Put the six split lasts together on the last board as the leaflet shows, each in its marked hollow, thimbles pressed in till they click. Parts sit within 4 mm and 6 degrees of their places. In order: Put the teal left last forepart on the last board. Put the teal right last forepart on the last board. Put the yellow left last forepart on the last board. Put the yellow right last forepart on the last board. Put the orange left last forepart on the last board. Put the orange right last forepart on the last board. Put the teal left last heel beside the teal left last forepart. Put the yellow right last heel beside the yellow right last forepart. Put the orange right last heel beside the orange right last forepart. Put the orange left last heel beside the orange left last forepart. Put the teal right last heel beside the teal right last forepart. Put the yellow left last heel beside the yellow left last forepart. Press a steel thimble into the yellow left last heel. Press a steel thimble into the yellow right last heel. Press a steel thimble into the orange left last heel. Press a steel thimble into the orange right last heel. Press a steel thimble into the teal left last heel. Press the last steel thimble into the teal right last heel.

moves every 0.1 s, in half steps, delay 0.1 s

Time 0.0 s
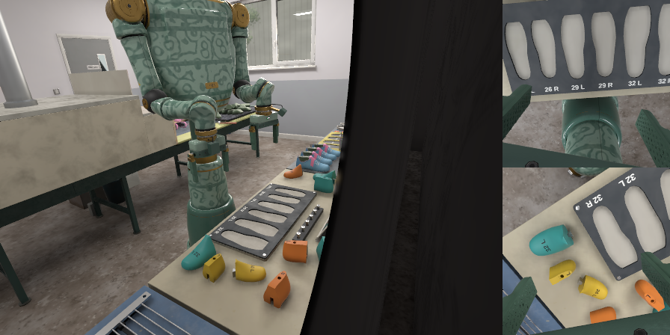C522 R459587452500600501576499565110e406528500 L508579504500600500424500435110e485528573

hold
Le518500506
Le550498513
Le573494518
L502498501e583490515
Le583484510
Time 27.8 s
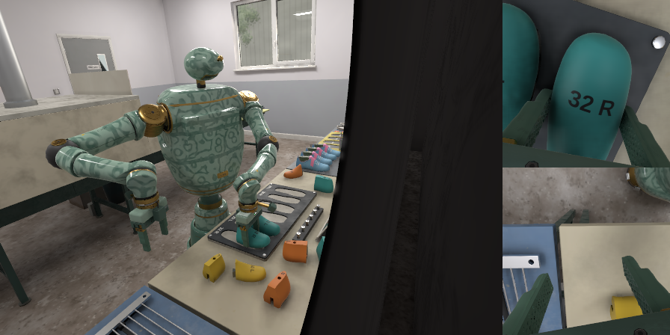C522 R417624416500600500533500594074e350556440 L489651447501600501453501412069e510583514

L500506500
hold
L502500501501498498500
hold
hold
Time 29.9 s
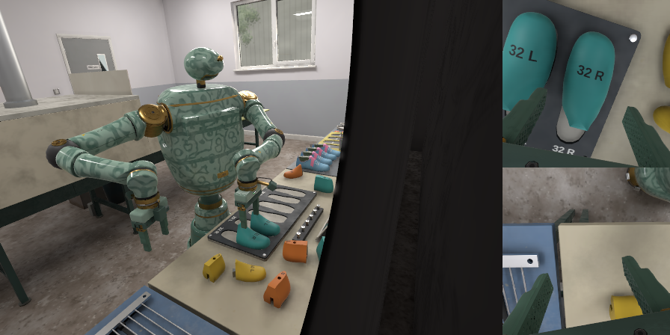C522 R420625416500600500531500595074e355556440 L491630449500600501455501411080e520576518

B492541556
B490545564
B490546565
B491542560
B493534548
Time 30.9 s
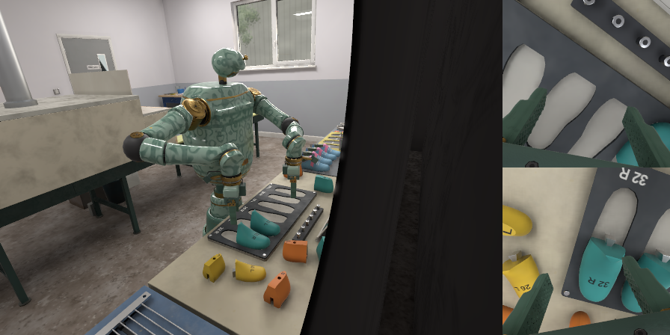C522 R476624444500600500503500600074e404556446 L535630495500600500482500402080e542576567

hold
hold
hold
R500506476500502500500
R504514449
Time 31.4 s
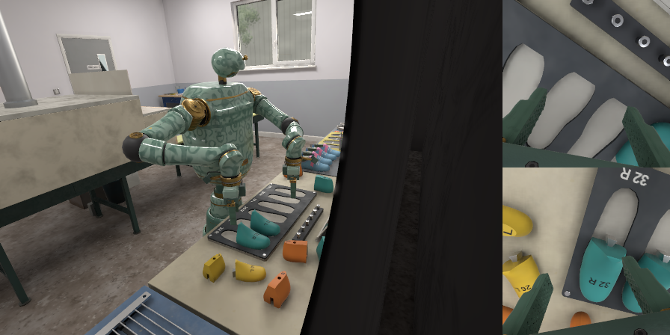C522 R476624443500600500503500600074e404557446 L535630495500600500482500402080e542576567

R505524417500504500500
R506532396500506500500
R506534389498508499500
R506530399498508499500
R505522425
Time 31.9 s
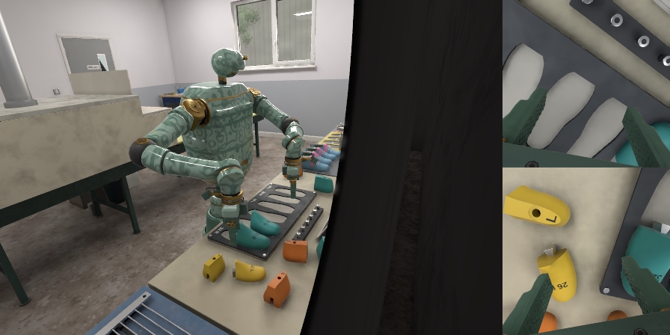C522 R477632420500600501508499600074e412563445 L535630495500600500482500402080e542576567

R503512451
R500504476497502500500
R499500492
hold
hold
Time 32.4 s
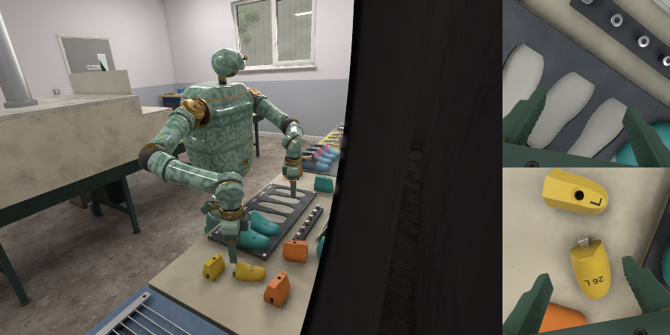C522 R478635411500600500510500599074e415565445 L535630495500600500482500402080e542576567

hold
hold
R502500501
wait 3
R510514500
R521532498
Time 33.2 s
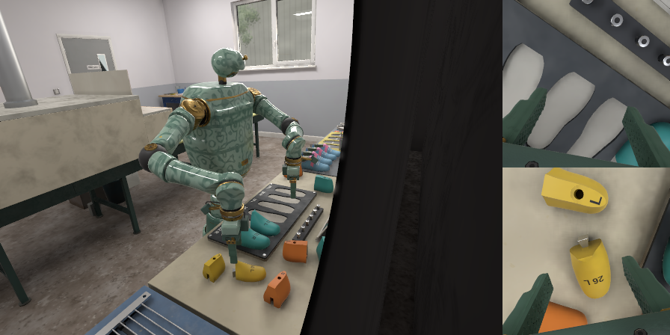C522 R478635410500600500511500599074e417566445 L535630495500600500482500402080e542576567

R530550497
R534562497
R526566499
R516560499
R506544499
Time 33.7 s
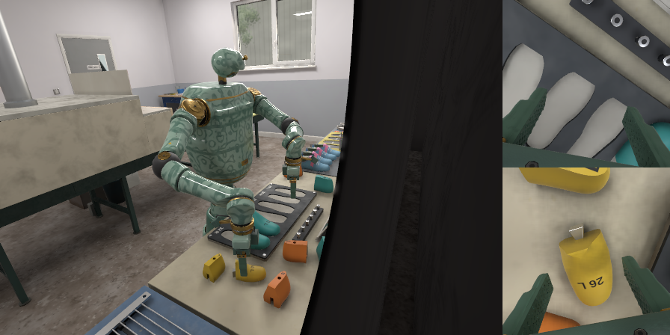C522 R485650410499600500510500599074e427576447 L535630495500600500482500402080e542576567

R502528501498500499492
R500512500
R500504500
hold
R499500502500500500483
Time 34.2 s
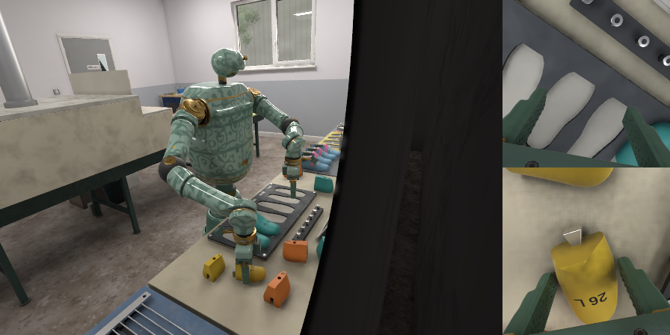C522 R486655410500600500511500599066e428577448 L535630495500600500482500402080e542576567

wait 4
R500498500500500500490
hold
hold
hold
R499474502 L508496523500502500500
R499446502 L518494547500504500500
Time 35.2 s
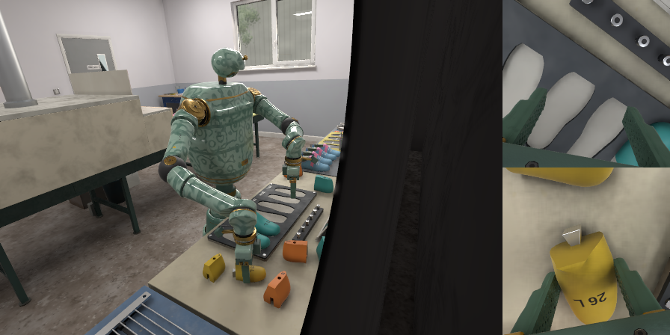C522 R486655410500600500511500599056e427577447 L535630495500600500482500402080e543576568

R501414508 L531492576500506500500
R508400523500502500500 L540490600500508500500
R522416555500508500500 L545488613502510501500
R538448591502512501500 L547486620502510501493
R547476613502512501500 L548486623502510501500e551500618
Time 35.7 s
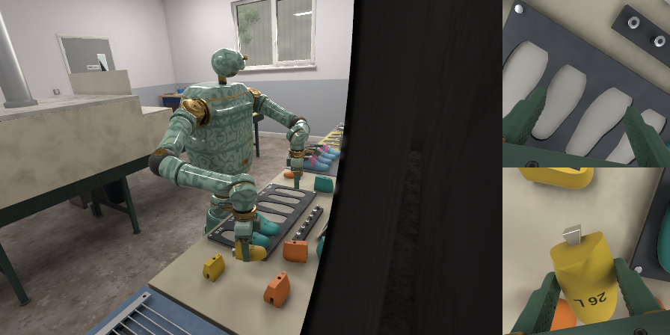C522 R489635417500600499514501599056e422569445 L544627518500600500475500403080e559578592

R552492620503512500500 L549486624502510501500e540498620
R550500622503514500500 L548486623502510501500e530494620
R550500622503514500500 L548486623503510500500e523488622
R549498621500514500500 L548486623503510500500e512486621
R550500622500514500500 L549486621502510501500
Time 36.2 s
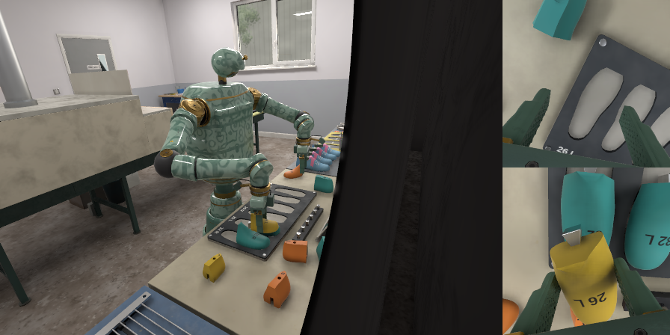C522 R502633448500600500526500597056e431573446 L557624549501600499466500406073e567576624

R550500622502514501500 L548486623502510501500
R552498620503512500500 L548486623502510501500
R550498619501512498500 L548486623502510501500
R550500619501514498500 L548486623502510501500
R550500619500514500500 L548486623503510500500e457466605
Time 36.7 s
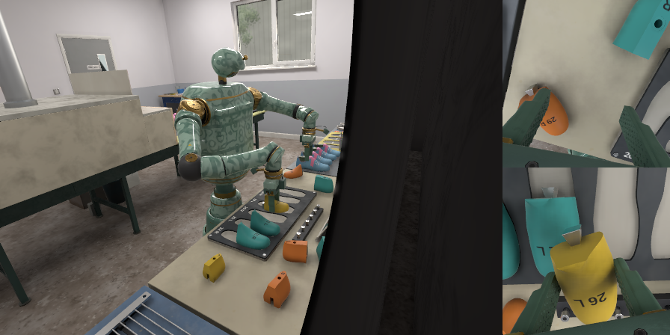C522 R515633479500600500537500593056e451578451 L569620580500600499458499409073e562569656

R550498619500514500500 L547486620503508500500
R550498619501514498500 L544488610500508500500
R548498618501514498500 L539488597500508500500
R548498618503514500500 L528490571501506498500
R550498619503514500500e586508576 L518494547501504498500
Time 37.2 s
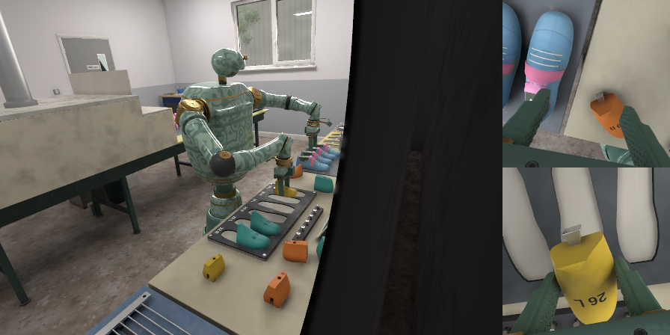C522 R528633510500600499549501587056e476580465 L580617608500600500451500413073e551558675

R550502619501512498500e579510586 L508498523
R546510614501512498500e568510590
R538534591501510498500
R526558563501508498500
R514558532
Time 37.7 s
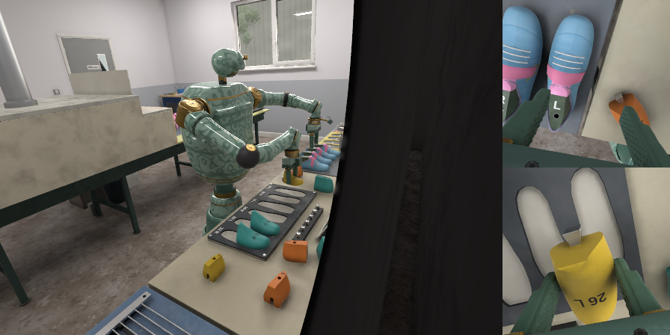C522 R540638538499600500558501581056e491584486 L582617613500600500449500414073e549557677

R505542511
R498522499
R498510499
R498502499
hold
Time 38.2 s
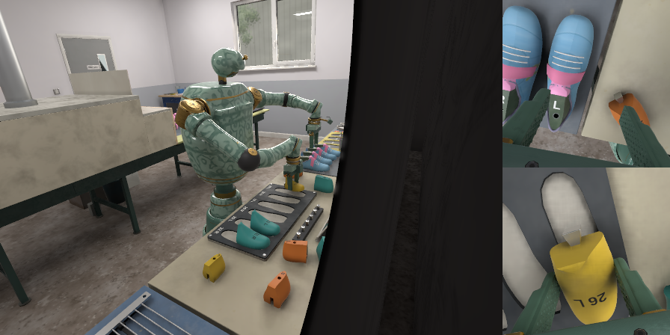C522 R541646541500600500559500581056e490588489 L582616613500600500450500414073e549557677

hold
hold
R505506493
R508512489
R509520491
R507524493500500500500
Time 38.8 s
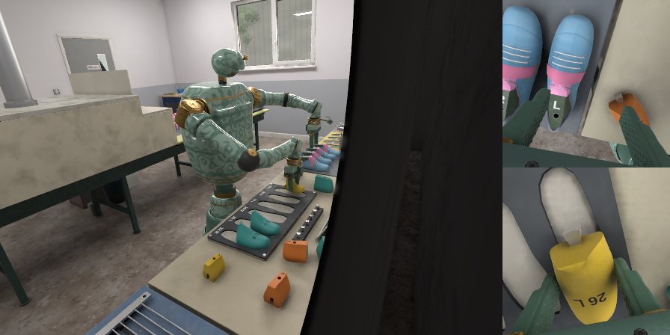C522 R542648539500600500559500581056e489589489 L582616613500600500450500414073e549557677

R504522498
R500516500
hold
hold
R498500499500500500511
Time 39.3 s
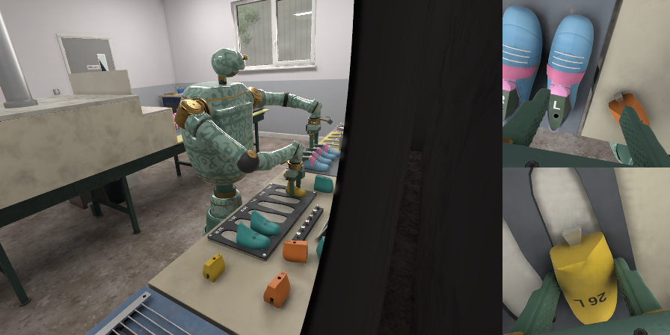C522 R543652539500600500559500581056e489590490 L582616613500600500450500414073e549557677

R498496499
R500474500
R499446502
R499420502
R500408500
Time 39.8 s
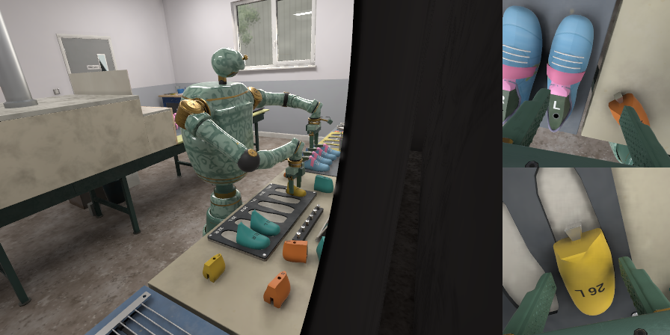C522 R543645539500600500559500581067e491585488 L582617613500600500450500414073e549557677

R500420500
R500446500
R500474500
R500490500
hold
